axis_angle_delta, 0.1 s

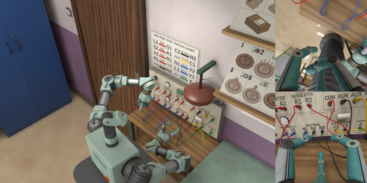R 568 109 104, 99 14 0, 12 -81 -57, 60, tips 0 -38 146, 33 19 146, -33 19 146. L 443 306 229, -22 13 -97, 84 -49 -26, 29, tips 0 -29 102, 17 -9 147, -17 -9 146. Base. Camera -363 -879 1551, 43 65 -63, 80 -59 -7

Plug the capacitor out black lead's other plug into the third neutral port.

right position: -5.3 -1.2 3.4; rotation: 0.77 0.06 0.63 18.4; gripper: 6.1; thumb: 0.0 0.0 0.0; index: 0.0 0.1 0.0; middle: 0.0 0.1 0.0
left position: 0.0 0.0 0.0; gripper: 2.9; thumb: 0.0 0.0 0.0; index: 0.0 0.0 0.0; middle: -0.1 0.0 -0.1
base: 0.0 0.0 0.0
